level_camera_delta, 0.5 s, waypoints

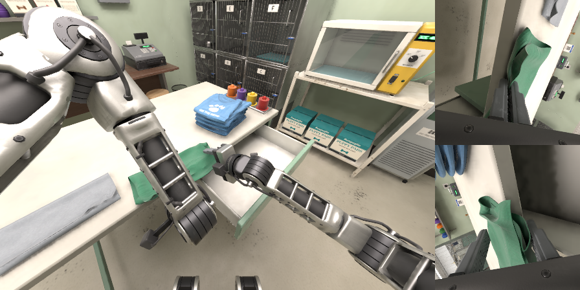R -26 392 349, -60 49 63, 34 87 -35, 54. L -159 390 226, -57 55 60, -38 -83 40, 3. Base. Head 0 43. Camera 1242, 0 68 73, 100 0 0

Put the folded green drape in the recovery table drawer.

R500500500500500500480 L500502500499500499498 B500500500 E500499
